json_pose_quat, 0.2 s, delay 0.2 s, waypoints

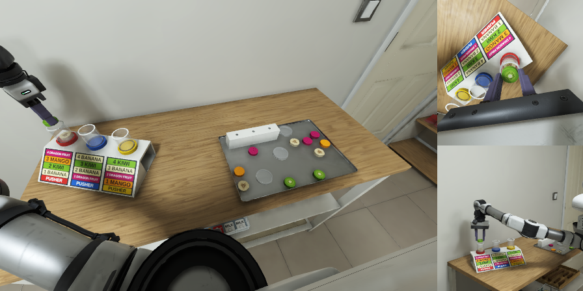R 766 368 172, 1 0 -100, 74 67 1, 34. Base. Head -15 49. Camera 245 -20 506, 63 -17 -75, -26 -97 0
{"arm": {"position": [0.766, 0.368, 0.172], "rotation": [0.002, 0.406, 0.914, 0.003], "gripper": 0.034}, "base": [0.000, 0.000, 0.000], "head": [-0.265, 0.853]}

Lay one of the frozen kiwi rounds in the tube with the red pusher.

{"arm": {"position": [0.766, 0.368, 0.160], "rotation": [0.004, 0.407, 0.913, 0.001], "gripper": 0.031}}
